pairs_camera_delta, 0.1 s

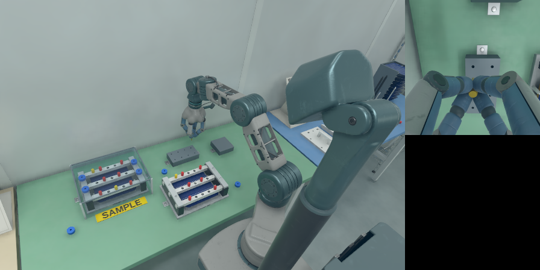R -49 -9 1241, -10 76 64, -25 61 -75, 8, tips 0 -12 157, 13 0 158, 0 15 158, -14 0 158. Base. Camera 921, 10 -76 -64

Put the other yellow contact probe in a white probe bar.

position x=+7 y=-5 z=-32 rotation rx=-0.1 ry=+0.0 rz=-0.1 grip=-8 thumb thumb_x=+0 thumb_y=+5 thumb_z=-2 index index_x=-10 index_y=+0 index_z=-5 middle middle_x=+0 middle_y=-9 middle_z=-5 ring ring_x=+9 ring_y=+0 ring_z=-5 | base forward=+0 left=+0 turn_left=+0.0
